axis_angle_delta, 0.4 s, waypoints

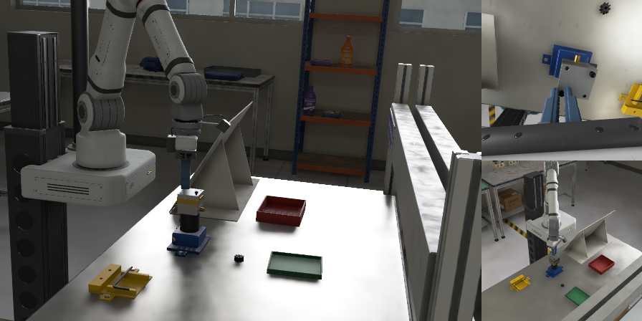R 403 -285 948, 0 0 -100, 25 -97 0, 7. Base. Camera 761 -1538 1349, -17 95 -25, 98 19 5

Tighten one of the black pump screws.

position: 0.0 0.0 0.0; rotation: 0.00 0.00 -1.00 41.1; gripper: 0.0
